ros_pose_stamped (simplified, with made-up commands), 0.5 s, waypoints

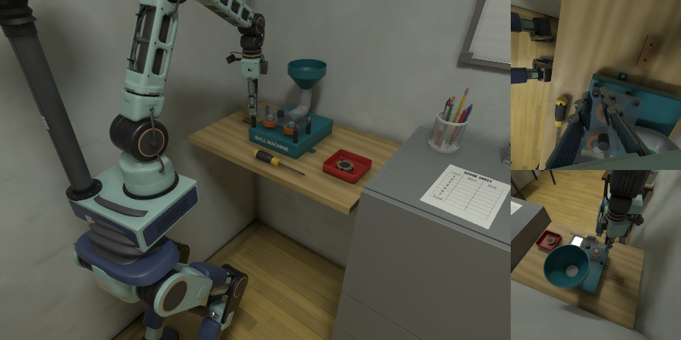R 497 -51 936, -1 0 -100, 94 34 -1, 18. Base. Camera -446 -622 1425, 70 43 -57, 50 -86 -2
pose: {position: {x: 0.4975, y: -0.0514, z: 0.9365}, orientation: {x: -0.573, y: -0.820, z: 0.005, w: 0.004}}
gripper: {position: 0.0178}
base: {forward: 0.0000, left: 0.0000, turn_left: 0.000}

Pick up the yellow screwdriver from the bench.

pose: {position: {x: 0.4917, y: -0.0542, z: 0.9603}, orientation: {x: -0.404, y: -0.913, z: -0.013, w: 0.057}}
